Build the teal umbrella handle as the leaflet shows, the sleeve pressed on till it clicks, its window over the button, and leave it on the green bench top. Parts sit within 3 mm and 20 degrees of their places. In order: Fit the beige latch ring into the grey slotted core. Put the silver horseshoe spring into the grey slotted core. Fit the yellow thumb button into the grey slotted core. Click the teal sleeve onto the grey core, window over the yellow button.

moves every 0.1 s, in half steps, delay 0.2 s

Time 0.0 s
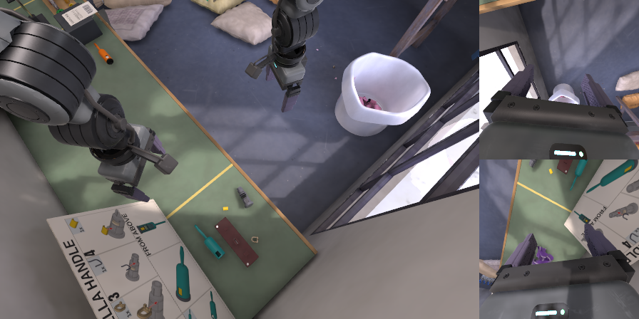C570 R452628288503600497481498402094e393516309 L523645349499600500464500593094e565528391

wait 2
R498500499500502500500
R495498496500504500500
R493496495501508498500
R492496494501510498500
R488496493499514497500e483504508
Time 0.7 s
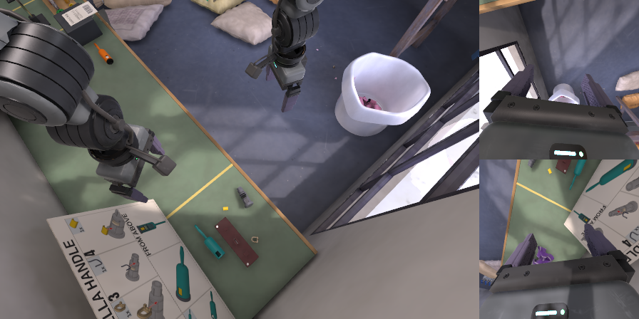C570 R451628287503600497478498402094e393516310 L523645350499600500464500593094e565528391

R487496490500516496500e483502510
R485496489502518496500e480502511
R485494489502522495500e477510512
R484496491502524495500e472512514
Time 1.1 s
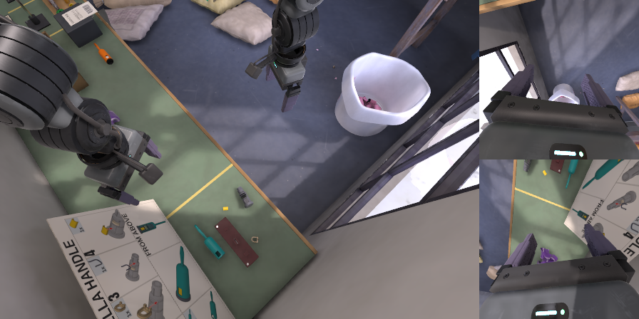C570 R449627285505600497468499405094e389517311 L523645349499600500464500593094e565528391

R484498491502526495500e469514515
R486498492503528493500e469522515
R489500495504530491500e469524517
R491502496507530490500e471528516
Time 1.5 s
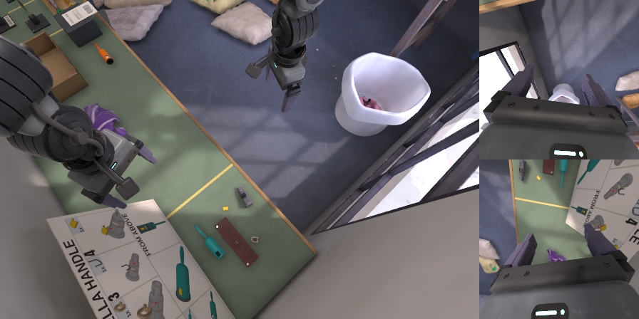C570 R445626283510600498450503413094e383519314 L523645350499600500464500593094e565529391

R496504500509530489500e474532515
R501506503509532489500
R507510505510532487500
R515512506513532486500
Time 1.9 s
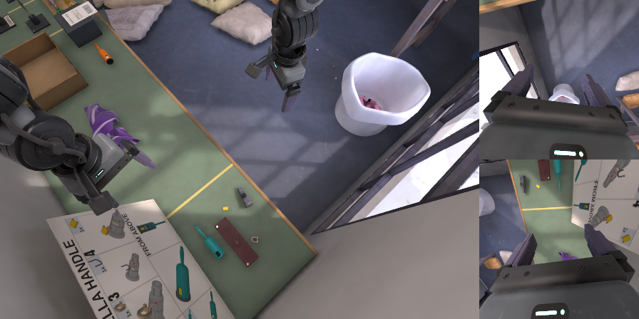C570 R444627283517598501432513428094e376526318 L523645349499600500464500593094e565528391

R525512509515532485500e487546510
R532512512517530486500e492558508
R543514517520528485500
R550514520520526485500e505560498
